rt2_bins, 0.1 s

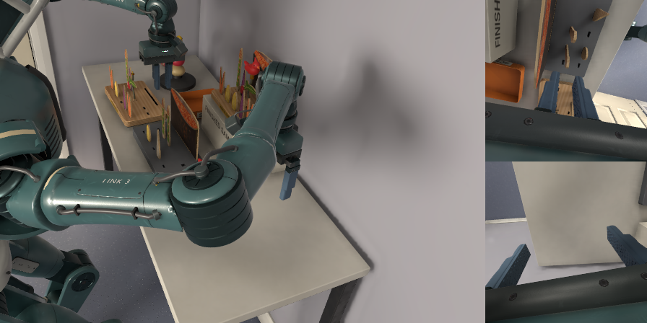R 468 -293 240, 0 0 -100, 0 100 0, 110. L 477 193 199, -1 1 -100, -99 11 1, 20. Base. Camera 15 -776 783, 49 61 -62, 82 -56 10

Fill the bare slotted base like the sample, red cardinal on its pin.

0 128 128 128 128 128 128 0 128 126 124 129 128 127 209 128 128 128
